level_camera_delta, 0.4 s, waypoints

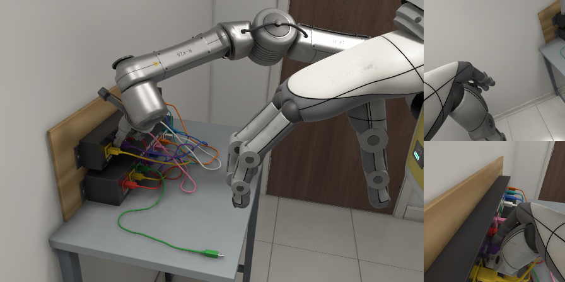R -218 443 845, -54 83 17, 27 -3 96, 8, tips 16 34 134, 17 67 136, 7 49 67, -11 47 60. L 97 189 286, 0 100 0, 100 0 -8, 104, tips 9 10 133, 25 -112 135, 6 -113 135, -11 -113 131. Base. Camera 585, 2 46 89, 100 -4 0

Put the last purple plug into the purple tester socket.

R509501498499499500505t499496500i500503500m500500500r500500500 B500500500
